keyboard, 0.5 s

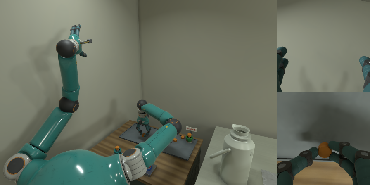R 3 695 1080, 0 100 1, 89 1 -46, 17, tips 0 -18 145, 12 16 146, -12 16 147. L -305 26 935, -5 -8 100, 12 99 9, 126, tips 0 75 145, 12 -74 147, -12 -74 147. Base. Camera 756, -2 33 94, 100 5 0

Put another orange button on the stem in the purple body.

R> a52 r36 s99 e2 x15
